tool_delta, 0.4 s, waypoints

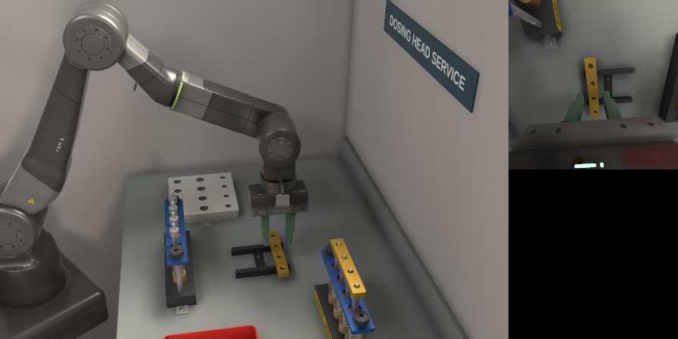R 32 750 984, -1 100 0, -99 -1 -15, 35. Camera 809, -1 51 86, 100 2 0

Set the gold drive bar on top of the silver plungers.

R501500535501500500500
